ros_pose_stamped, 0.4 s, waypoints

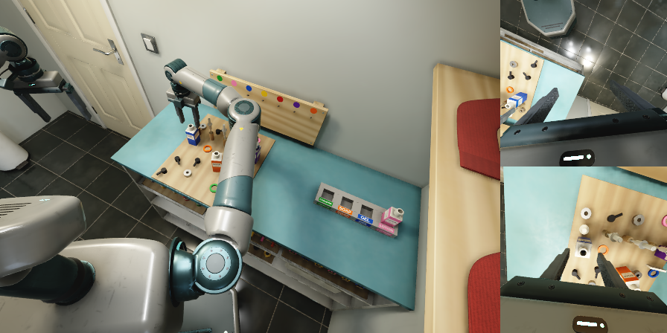R 746 -112 149, 0 0 -100, -45 -89 0, 68. L 640 290 307, 0 0 -100, 0 100 0, 128. Base. Camera -26 -279 894, 56 -9 -82, -11 -99 4
right_pose: {position: {x: 0.7458, y: -0.1117, z: 0.1492}, orientation: {x: -0.973, y: 0.232, z: -0.002, w: 0.000}}
right_gripper: {position: 0.0681}
left_pose: {position: {x: 0.6402, y: 0.2903, z: 0.3065}, orientation: {x: 0.000, y: -1.000, z: 0.001, w: 0.001}}
left_gripper: {position: 0.1280}
base: {forward: 0.0000, left: 0.0000, turn_left: 0.000}

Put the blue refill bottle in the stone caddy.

right_pose: {position: {x: 0.7455, y: -0.1119, z: 0.0923}, orientation: {x: -0.972, y: 0.235, z: 0.000, w: -0.001}}
left_pose: {position: {x: 0.6401, y: 0.2903, z: 0.3066}, orientation: {x: 0.000, y: -1.000, z: 0.000, w: 0.001}}
base: {forward: 0.0000, left: -0.0001, turn_left: 0.000}
